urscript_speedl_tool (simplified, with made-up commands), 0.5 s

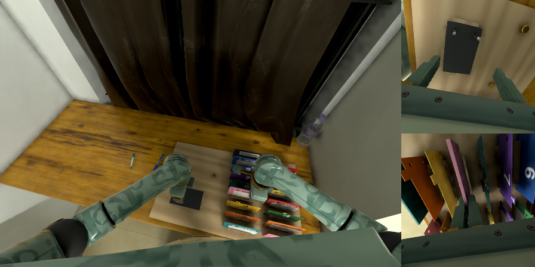R 198 686 226, 0 100 0, 23 0 97, 4. L -64 684 248, 3 99 11, 23 -11 97, 96. Base. Camera 1540, 0 80 60, 100 0 0

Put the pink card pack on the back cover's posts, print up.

right: speedl(in_tool([0.026, 0.030, -0.138, 0.11, 0.01, 0.06]), a=5)
right: rq_move(254)
left: speedl(in_tool([-0.061, 0.040, -0.032, -0.69, -0.09, 0.10]), a=5)
left: rq_move(32)
set_base([0.000, 0.000, 0.000])
